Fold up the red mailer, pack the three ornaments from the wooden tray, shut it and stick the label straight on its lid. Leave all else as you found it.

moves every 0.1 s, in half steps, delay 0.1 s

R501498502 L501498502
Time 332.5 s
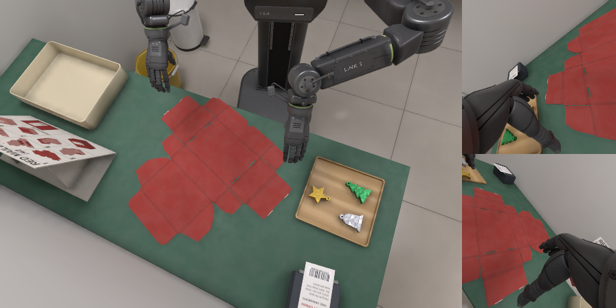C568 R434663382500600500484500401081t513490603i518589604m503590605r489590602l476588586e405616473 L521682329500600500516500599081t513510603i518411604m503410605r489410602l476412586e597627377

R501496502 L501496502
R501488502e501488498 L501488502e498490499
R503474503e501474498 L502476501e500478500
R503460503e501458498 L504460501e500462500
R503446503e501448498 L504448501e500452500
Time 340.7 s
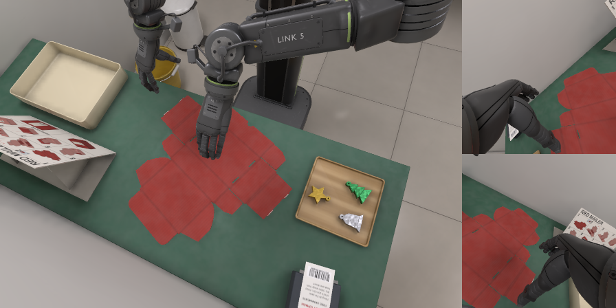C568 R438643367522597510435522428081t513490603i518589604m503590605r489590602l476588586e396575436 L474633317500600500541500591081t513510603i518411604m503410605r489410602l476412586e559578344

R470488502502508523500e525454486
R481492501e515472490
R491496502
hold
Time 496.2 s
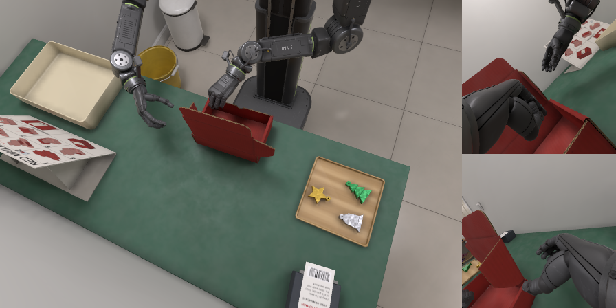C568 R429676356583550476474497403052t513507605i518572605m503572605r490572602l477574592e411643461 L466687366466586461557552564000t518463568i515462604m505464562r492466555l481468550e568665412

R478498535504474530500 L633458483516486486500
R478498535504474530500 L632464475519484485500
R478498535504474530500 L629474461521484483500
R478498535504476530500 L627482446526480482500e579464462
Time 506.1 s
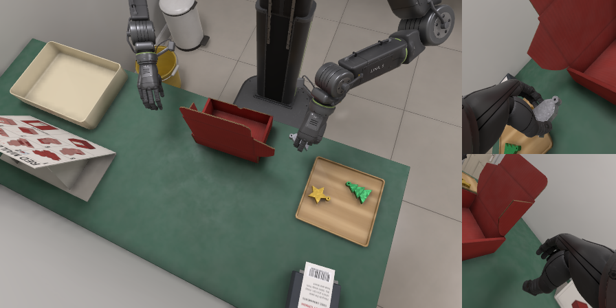C568 R422679370502594466506466406052t513507605i518572605m503572605r490572602l477574592e407635480 L531684335500600499548500588032t513484605i520440605m505440605r491464547l482465543e609642391

L385500563
L374500548500504500500
L380500537
L392500530e400538485
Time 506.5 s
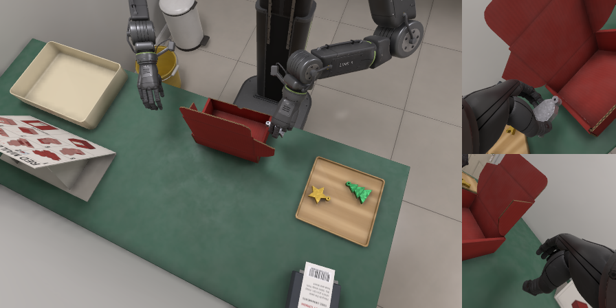C568 R422679370502594466506466406052t513507605i518572605m503572605r490572602l477574592e407635480 L513684345500600500549500587032t513484605i520440605m505440605r491464547l482465543e597652392

L396498529501504502500e433488419
L399498528e449426342
L401502526e440386305
L404506523e411376319
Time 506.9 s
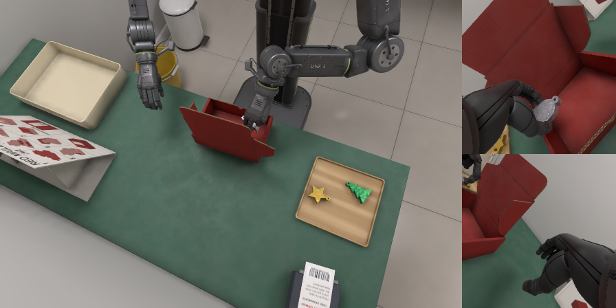C568 R422679371502594466506466406052t513507605i518572605m503572605r490572602l477574592e407635480 L494684350499600500551501586032t513484605i520440605m505440605r491464547l482465543e583653382

L398508521501500498500e383390361
L394510524e368422413
L394520524e376462461
L406536524t502484497i500506499e395494498
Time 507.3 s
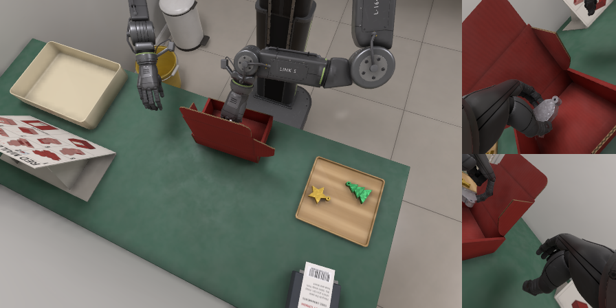C568 R422679370502594466506466406052t513507605i518572605m503572605r490572602l477574592e407635480 L477686354500600499551500586032t513484605i520440605m505440605r491464547l482465543e567637358

L428558519
L453576514
L475590508
L491588504
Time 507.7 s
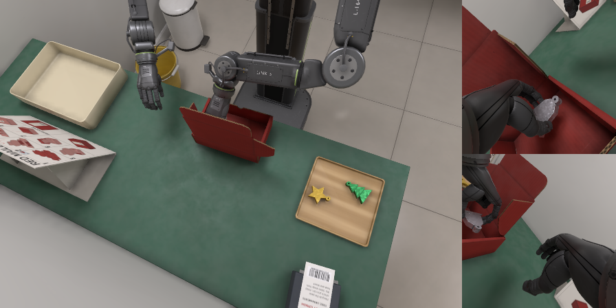C568 R422679371502594466506466406052t513507605i518572605m503572605r490572602l477574592e407635480 L466695357501600500551500586032t513484605i520440605m505440605r491464547l482465543e552637359

L499574502
L504558501
L504548501e494512513
L506538502
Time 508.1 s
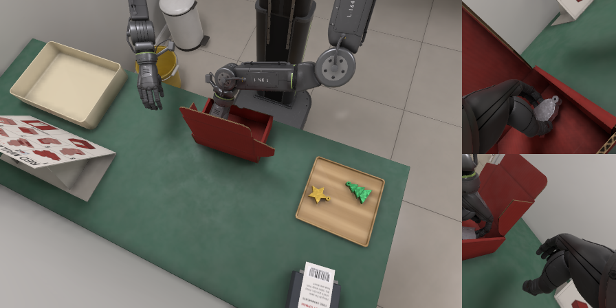C568 R422679371502594466506466406052t513507605i518572605m503572605r490572602l477574592e407635480 L465706357500600500551500586032t513484605i520440605m505440605r491464547l482465543e550642364

L504524501
L504510501500502500500
hold
hold
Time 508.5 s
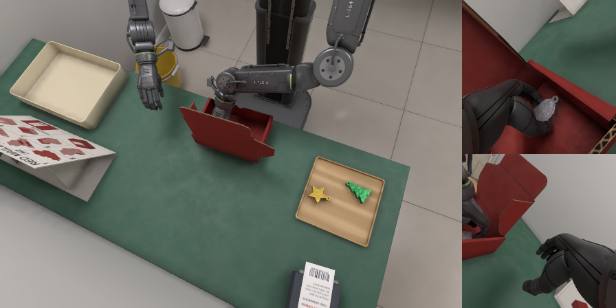C568 R422679371502594466506466406052t513507605i518572605m503572605r490572602l477574592e407635480 L465710357500600500552500586032t513484605i520440605m505440605r491464547l482465543e549643365

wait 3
L504500501
Lt500484497m499508498
hold
hold
Lt500491499i500504500m500505499
Lt500499500i500501500m500501500
Lt500501500i500499500m500499500
Lt500501500i500498500m500498500
Lt500502500i500498500m500498500
Lt500502500i500497500m500498500
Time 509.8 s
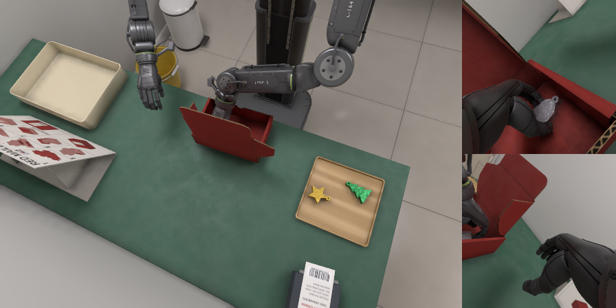C568 R422679371502594466506466406052t513507605i518572605m503572605r490572602l477574592e407635480 L465711357500600500552500585035t513486605i521438606m505438606r491464547l482465543e549643365

Lt500507500i500492500m500493500r500501502l500501502
L502498501t500504500r500502505l500501504
Li499495500r500501504
Lr500501506
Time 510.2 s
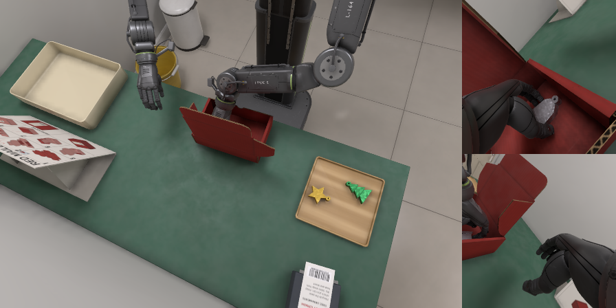C568 R422679371502594466506466406052t513507605i518572605m503572605r490572602l477574592e407635480 L465711357500600500552500585047t513491605i521432606m505432606r491465549l482466544e549643365

Ll501501503
Lr500500504
Ll501501502
Ll500500502
